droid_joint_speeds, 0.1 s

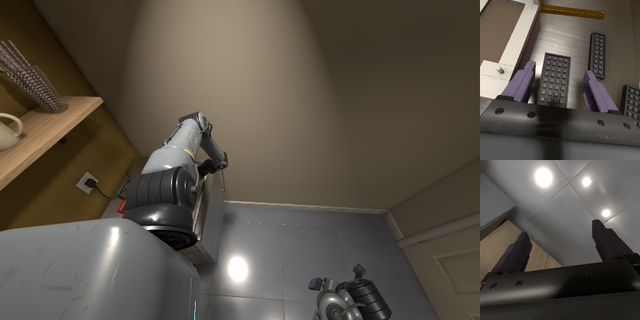R joints 23 -9 -43 85 35 -110 140, 461 43 172, 0 4 -100, 76 -64 -3, 94. L joints 9 80 -83 74 -69 -4 81, -96 651 63, -80 8 -59, 10 99 0, 72. Torso joints 599. Base. Head 83 50. Camera 169 77 878, 8 64 -76, 99 -12 0

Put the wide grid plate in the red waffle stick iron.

[0.00, 0.00, 0.00, 0.00, 0.00, 0.00, 0.00, 0.00, -0.04, -0.11, -0.02, -0.10, 0.06, -0.01, 0.01, 0.23, 0.000, 0.000, 0.000, 0.00, 0.00, 0.00]
